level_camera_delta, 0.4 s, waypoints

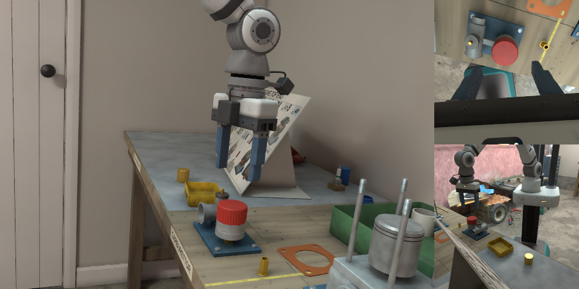R 50 158 600, 0 100 0, 64 0 -77, 72. Camera 307, 2 20 98, 100 -10 0

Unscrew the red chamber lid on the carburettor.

R499578504500500500500
